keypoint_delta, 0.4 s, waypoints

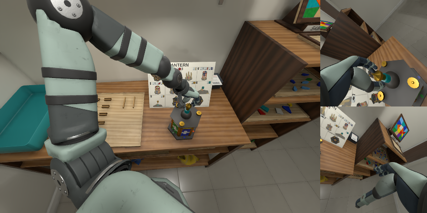R 403 262 82, 0 100 0, 55 -1 84, 81, tips 13 -10 103, 18 89 104, 3 90 105, -11 90 102. L 135 445 346, -1 100 0, -94 -1 -33, 36, tips 13 -15 105, 20 -64 105, 5 -64 106, -8 -34 55. Base. Head 33 53. Camera 684, 0 80 60, 100 0 0

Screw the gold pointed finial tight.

R501500499 L503499501529501469469501533t500500500i500500500m500500500r500499499 B500500500
